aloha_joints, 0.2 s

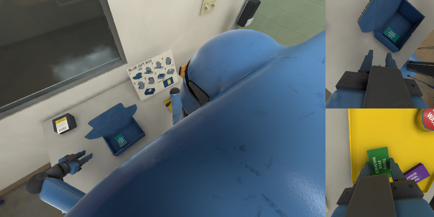R joints 46 2 80 -10 -71 43, 332 -529 19, 2 -24 -97, -100 -6 0, 54. L joints 14 -1 107 37 -100 -75, 459 175 190, 20 -56 -80, -94 -34 1, 39. Torso joints 795. Base. Head -49 62. Camera 72 -48 922, 31 -35 -88, -75 -66 0
[0.247, -0.021, 1.876, 0.649, -1.741, -1.312, 0.41, 0.807, 0.037, 1.388, -0.166, -1.241, 0.744, 0.58, 0.795, 0.000, 0.000, 0.000, -0.855, 1.083]

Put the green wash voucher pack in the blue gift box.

[0.247, -0.021, 1.877, 0.649, -1.741, -1.312, 0.41, 0.806, 0.030, 1.423, -0.165, -1.268, 0.740, 0.47, 0.795, 0.000, 0.000, 0.000, -0.852, 1.083]
